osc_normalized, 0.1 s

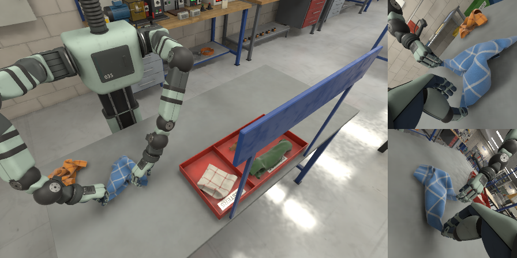R 451 -262 55, -1 0 -100, 8 100 -1, 0, tips 13 30 106, 18 41 105, 4 41 107, -11 38 102. L 447 -94 41, -1 -1 -100, -11 99 0, 39, tips 13 -14 105, 18 -65 105, 3 -64 105, -10 -65 103. Base. Camera 922 -155 770, -58 39 -72, 57 82 -1

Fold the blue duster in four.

[0.000, 0.000, 0.000, 0.000, 0.000, 0.000, 1.00, 0.000, 0.000, 0.000, 0.000, 0.000, 0.000, 0.000, 0.000, 0.000, 0.000, 0.000, 0.000, -0.001, -0.003, -0.043, 0.002, -0.001, -0.006, 0.05, 0.000, 0.000, 0.000, 0.000, 0.000, 0.000, 0.000, 0.000, 0.000, 0.000, 0.000, 0.000, 0.000, 0.000, 0.000]
